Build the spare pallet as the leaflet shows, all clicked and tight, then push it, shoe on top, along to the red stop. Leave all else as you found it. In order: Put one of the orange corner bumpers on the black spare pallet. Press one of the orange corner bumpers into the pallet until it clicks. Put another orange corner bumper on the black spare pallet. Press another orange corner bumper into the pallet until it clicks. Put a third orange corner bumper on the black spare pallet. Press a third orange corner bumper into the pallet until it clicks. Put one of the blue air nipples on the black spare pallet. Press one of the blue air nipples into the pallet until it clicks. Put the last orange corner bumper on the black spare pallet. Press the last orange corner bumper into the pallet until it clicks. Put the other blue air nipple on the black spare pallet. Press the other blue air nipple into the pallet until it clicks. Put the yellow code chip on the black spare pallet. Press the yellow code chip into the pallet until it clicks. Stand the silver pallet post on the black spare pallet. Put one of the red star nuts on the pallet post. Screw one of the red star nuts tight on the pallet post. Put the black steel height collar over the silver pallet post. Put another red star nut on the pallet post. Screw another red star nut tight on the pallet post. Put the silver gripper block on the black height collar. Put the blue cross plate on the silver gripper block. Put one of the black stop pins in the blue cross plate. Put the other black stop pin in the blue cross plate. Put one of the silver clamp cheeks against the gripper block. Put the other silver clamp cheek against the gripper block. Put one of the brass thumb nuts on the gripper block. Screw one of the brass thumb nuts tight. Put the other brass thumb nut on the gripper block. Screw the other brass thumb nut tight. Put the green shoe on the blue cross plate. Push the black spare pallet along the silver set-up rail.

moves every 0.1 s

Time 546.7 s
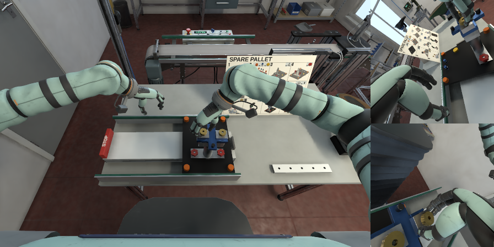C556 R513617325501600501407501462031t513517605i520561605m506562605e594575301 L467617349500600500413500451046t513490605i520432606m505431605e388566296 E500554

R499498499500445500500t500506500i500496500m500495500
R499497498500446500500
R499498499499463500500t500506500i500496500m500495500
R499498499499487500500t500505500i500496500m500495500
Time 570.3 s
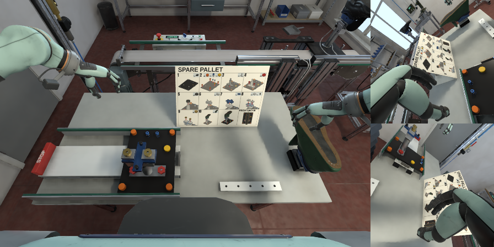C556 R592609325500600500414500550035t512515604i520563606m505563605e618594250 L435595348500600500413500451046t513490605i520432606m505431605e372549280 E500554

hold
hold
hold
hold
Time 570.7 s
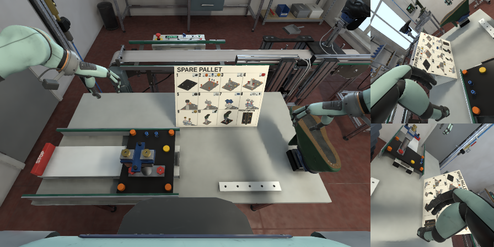C556 R592609325500600500414500550035t512515604i520563606m505563605e617594250 L435594348500600500413500451046t513490605i520432606m505431605e372549279 E500554

Ri499502500
Rt500494501i499508501m500504501
Rt500485501i499517501m499513502
Rt500478500i498519500m499521501
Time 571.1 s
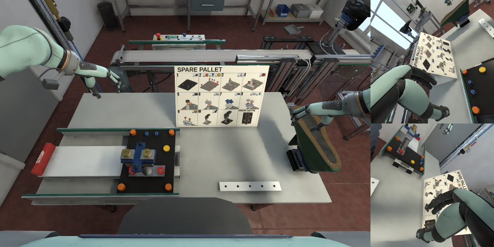C556 R592609325500600500414500550047t512510605i520571607m505568606e617594250 L435595348500600500413500451046t513490605i520432606m505431605e372549279 E500554

Rt500480498i498518497m498522499
hold
hold
hold
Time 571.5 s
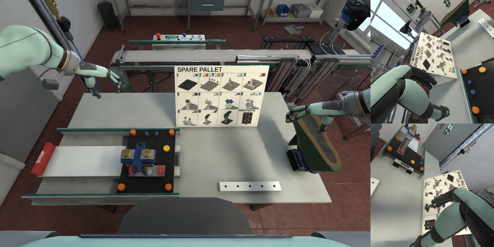C556 R592609325500600500414500550080t512491604i518586605m504588605e617594250 L435595348500600500413500451046t513490605i520432606m505431605e372549279 E500554

hold
hold
R502499499
R512502500500496500500
R525507502500491500500
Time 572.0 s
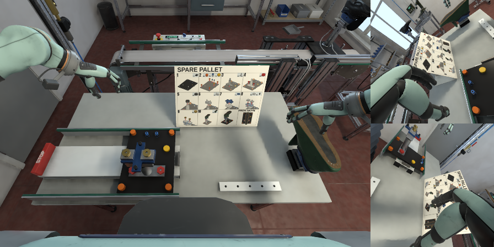C556 R594610325499600500412500548080t512490603i518586605m503589605e618593250 L435595348500600500413500451046t513490605i520432606m505431605e372549279 E500554

R537513505500484500500
R546519506500478499500e502490521
R547525505501475499500e498491527
R541528505501476499500e496491531
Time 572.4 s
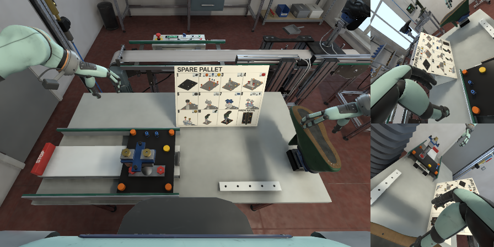C556 R613619328499600500402499519080t512490603i518586605m503590605e618589258 L435594348500600500413500451046t513490605i520432606m505431605e372549280 E500554

R528527503500482498500e493496526
R514523501500489498500
R505512499
hold
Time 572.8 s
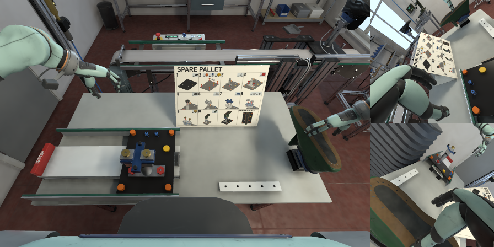C556 R621629328499600500400499500080t512490603i518586605m503590605e616589266 L435594348500600500413500451046t513490605i520432606m505431605e371549279 E500554

hold
hold
hold
hold
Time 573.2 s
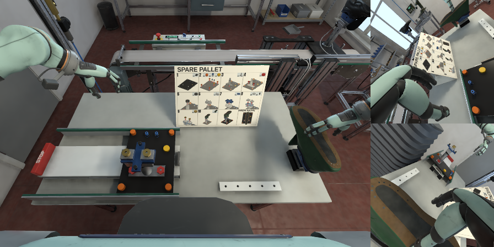C556 R621629329500600500400500500080t512490603i518586605m503590605e616589266 L435594348500600500413500451046t513490605i520432606m505431605e372549279 E500554

hold
hold
hold
R504506499
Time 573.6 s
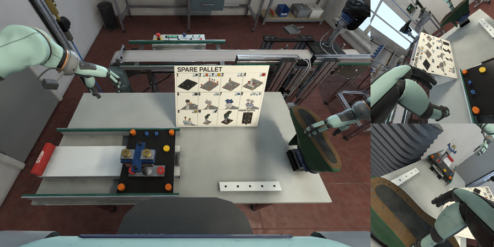C556 R622629329500600500400500500080t512490603i518586605m503590605e616589266 L435594348500600500413500451046t513490605i520432606m505431605e372549279 E500554

R508515500500499500500
R506520500
R502522500
R499519500
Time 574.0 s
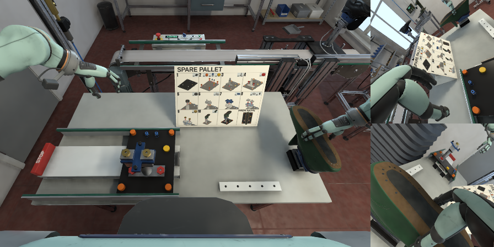C556 R624639329499600500400499500080t512490603i518587605m503590605e612591270 L435594348500600500413500451046t513490605i520432606m505431605e372549279 E500554

R499514498
R500508498i500503499
hold
hold
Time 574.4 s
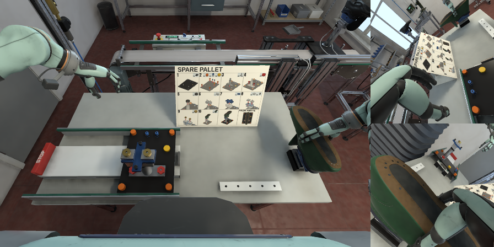C556 R624641329500600500400500500080t512488603i518590604m503590605e611592271 L435594348500600500413500451046t513490605i520432606m505431605e372549280 E500554

R501501499t501506502m500497500
Rm500494501
Ri500498501m500494500
Rt500504501m500495500
Rt500511502i500493502m500499500
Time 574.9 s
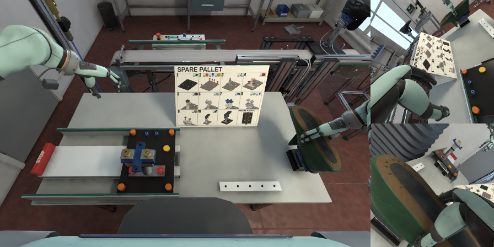C556 R624642329500600500400500499080t513490603i518592603m503585605e611592271 L435594348500600500413500451046t513490605i520432606m505431605e372549279 E500554

Rt501527504i500483505m500494501
Rt501541501i499474505m500487501
Rt502543499i499473504m500484500
Ri499471504
Ri499472504
hold
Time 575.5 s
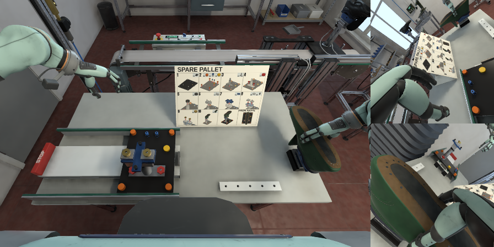C556 R624641329500600500400500500076t513496605i517586605m503584606e611592271 L435594348500600500413500451046t513490605i520432606m505431605e372549280 E500554

hold
L500487499
L500475499
L500464499
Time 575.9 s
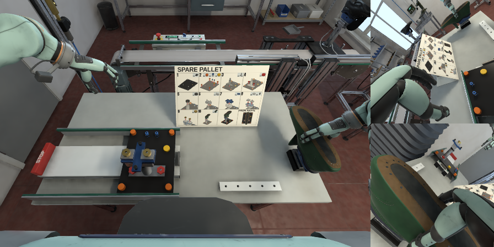C556 R624641329500600500400500499076t513497605i517586605m503584606e611592271 L435587348500600500413500451046t513490605i520432606m505431605e372547279 E500554

L501454499
L501451499
L500453500
L500462500
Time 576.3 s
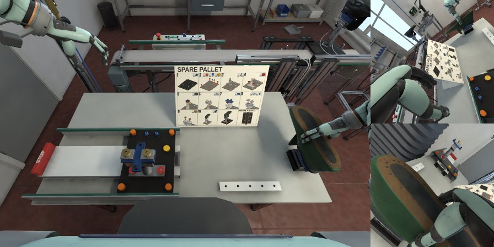C556 R624641329500600500400500500076t513497605i517586605m503584606e611592271 L435567348500600500413500451046t513490605i520432606m505431605e373539280 E500554

L500473499
L500485499
hold
hold
hold
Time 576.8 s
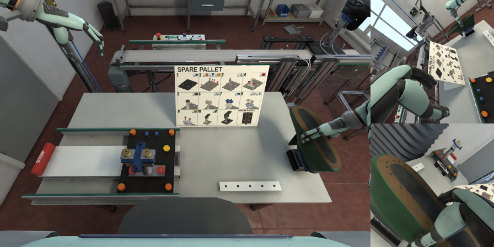C556 R624641329500600500400500500076t513497605i517586605m503584606e611592271 L435562348500600500413500451046t513490605i520432606m505431605e374536281 E500554

hold
hold
Rt501541498i500475503m500484500 L501499500
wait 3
R500489499
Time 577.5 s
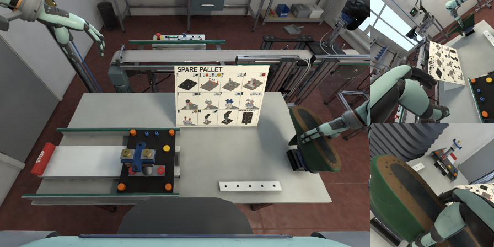C556 R624641329500600500400500500074t513497605i518584605m504584606e611592271 L435562349500600500413500451046t513490605i520432606m505431605e374536281 E500554

R499477499
R494465499
R486459497
R477452496501500500500
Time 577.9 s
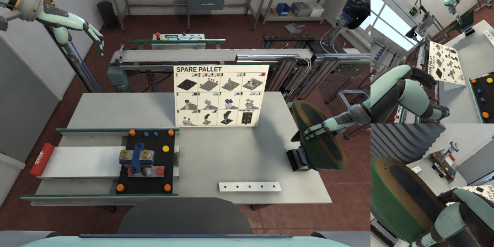C556 R621632328500600500400500500074t512497605i518584605m503584606e614590265 L435562348500600500413500451046t513490605i520432606m505431605e372536280 E500554

R469454495i499478503m500483499e507495489
R465463495e503499492
R463471496e504497494
R462473496e504496495
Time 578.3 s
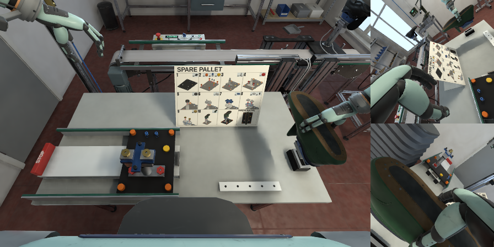C556 R607618327501600501400501500075t512497605i519586605m504584606e617589261 L435562348500600500413500451046t513490605i520432606m505431605e373536281 E500554

R462474495e503496497
R461475494e502496499
R460476494t504540498e501497502
R459476494e500498505
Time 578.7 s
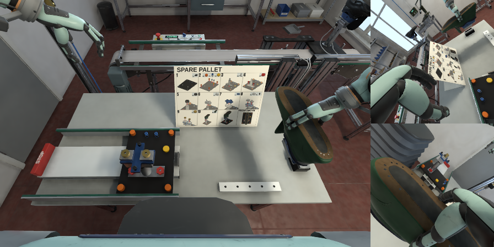C556 R591610325501600500400501500075t512497605i519586605m504584606e617589260 L435562348500600500413500451046t513490605i520432606m505431605e373536280 E500554

R458477494e499498508
R458477495e497498510
R459478495e496498512
R459479494e496498514
